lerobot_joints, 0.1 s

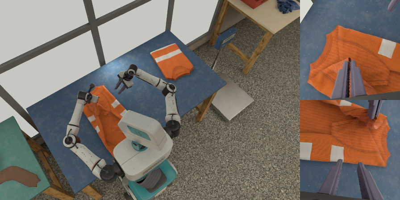R joints 80 38 -60 79 -89 86 -55, 587 -151 146, 18 44 -88, 98 2 21, 36. L joints 89 19 -77 68 -96 74 -8, 639 23 132, 31 -35 -88, -83 -56 -7, 4. Torso joints 278. Base. Camera -298 249 1684, 38 -31 -87, -60 -80 3
{"right_j1.pos": 80.1, "right_j2.pos": 37.8, "right_j3.pos": -60.3, "right_j4.pos": 79.0, "right_j5.pos": -88.6, "right_j6.pos": 86.4, "right_j7.pos": -54.8, "right_grip.pos": 28, "left_j1.pos": 89.2, "left_j2.pos": 18.6, "left_j3.pos": -77.0, "left_j4.pos": 67.9, "left_j5.pos": -95.5, "left_j6.pos": 73.5, "left_j7.pos": -8.1, "left_grip.pos": 3, "t1.pos": 277.8, "forward.pos": 0.0, "left.pos": 0.0, "turn_left.pos": 0.0}

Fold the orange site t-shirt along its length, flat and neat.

{"right_j1.pos": 80.1, "right_j2.pos": 37.8, "right_j3.pos": -60.3, "right_j4.pos": 79.0, "right_j5.pos": -88.6, "right_j6.pos": 86.4, "right_j7.pos": -54.8, "right_grip.pos": 28, "left_j1.pos": 87.8, "left_j2.pos": 16.7, "left_j3.pos": -77.3, "left_j4.pos": 65.8, "left_j5.pos": -95.5, "left_j6.pos": 72.2, "left_j7.pos": -11.0, "left_grip.pos": 5, "t1.pos": 277.8, "forward.pos": 0.0, "left.pos": 0.0, "turn_left.pos": 0.0}
